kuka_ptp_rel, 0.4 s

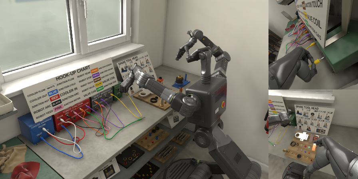R joints 144 72 -88 101 -58 95 -121, 395 -282 332, -27 55 -79, 94 -3 -34, 96, tips 15 -12 123, 21 106 124, 4 106 125, -13 107 122, -28 104 102. L joints 116 5 -116 55 -96 98 -44, 663 138 78, 17 -1 -98, -4 -100 0, 0, tips 18 -38 106, 19 -53 109, 7 -46 63, -10 -43 56, -22 -42 51. Torso joints 169. Base. Camera -438 1335 974, 56 -68 -47, -76 -64 2

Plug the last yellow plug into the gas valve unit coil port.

R: PTP_REL {A1 -0.06, A2 -0.04, A3 -0.03, A4 -0.08, A5 -0.02, A6 -0.03, A7 -0.06}
L: PTP_REL {A1 -0.82, A2 -1.73, A3 -0.25, A4 -4.09, A5 -0.20, A6 0.12, A7 -1.26}
L: GRIP(0.2)
